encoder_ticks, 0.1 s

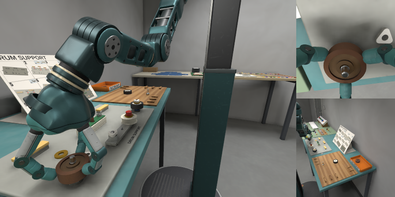R joints -85 38 59 -20 -62 -148, 164 557 33, 0 0 -100, -55 -83 0, 52, tips 0 -35 145, 29 17 140, -29 17 140. Torso joints 743. Base. Camera -49 719 234, 33 -90 -28, -94 -34 -1
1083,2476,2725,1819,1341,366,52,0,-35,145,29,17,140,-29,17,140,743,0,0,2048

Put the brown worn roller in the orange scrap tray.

1083,2477,2764,1826,1303,351,37,0,-30,143,22,13,137,-22,13,137,743,0,0,2048
